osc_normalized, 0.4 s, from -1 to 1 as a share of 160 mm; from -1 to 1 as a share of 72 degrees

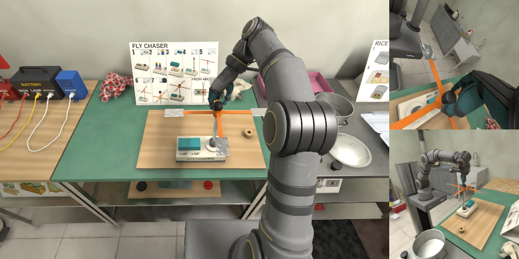R 463 88 284, 0 0 -100, -50 86 0, 21, tips 13 16 105, 13 63 105, 5 36 62. Base. Head 1 50. Camera 17 160 698, 64 1 -77, 1 -100 0

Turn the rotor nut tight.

[-0.002, 0.001, 0.000, 0.000, 0.000, 0.000, 0.71, 0.000, 0.043, 0.000, 0.000, -0.046, 0.005, 0.000, 0.000, 0.000, 0.000, 0.000, 0.000, 0.000, 0.000]
